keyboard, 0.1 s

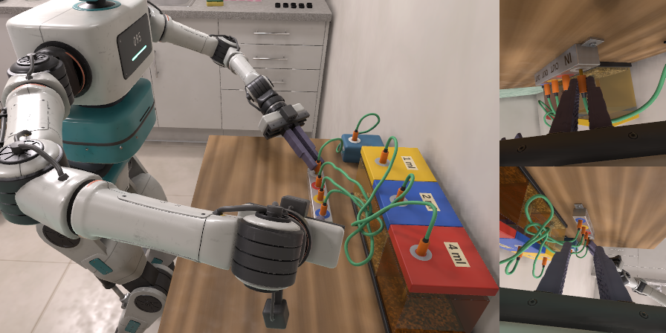R 93 425 449, 28 57 77, -94 0 34, 36. L 170 543 784, 53 44 -72, 81 -1 59, 12. Base. Camera 603, 1 58 82, 100 -1 0

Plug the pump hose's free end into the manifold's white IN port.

L> f4 x12
